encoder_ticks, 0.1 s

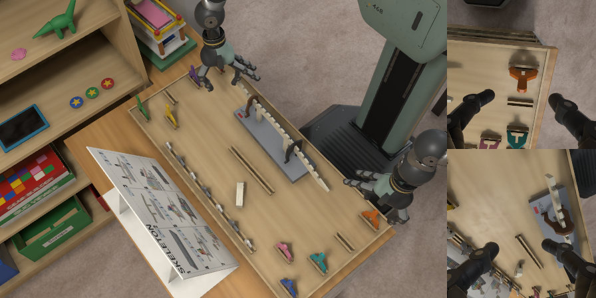R joints 121 47 -121 106 -64 21 -6, 539 -222 183, 5 21 -98, -92 40 4, 52, tips 0 -37 145, 23 100 132, 0 33 147, -23 98 133. L joints 117 65 -120 126 -75 3 59, 440 313 123, 9 -4 -100, 0 100 -4, 66, tips 0 43 145, 23 -102 130, 0 -41 147, -23 -102 129. Torso joints 683. Base. Camera 971 438 1258, -25 -40 -88, -79 61 -5
3423,2580,669,3254,1320,2292,1977,52,0,-37,145,23,100,132,0,33,147,-23,98,133,3377,2789,686,3476,1199,2079,2716,66,0,43,145,23,-102,130,0,-41,147,-23,-102,129,683,0,0,2048

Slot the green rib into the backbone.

3400,2585,678,3160,1303,2272,2063,50,0,-34,145,23,102,130,0,33,147,-23,102,130,3376,2789,685,3477,1200,2079,2716,67,0,43,145,23,-102,130,0,-41,147,-23,-103,129,683,0,0,2048
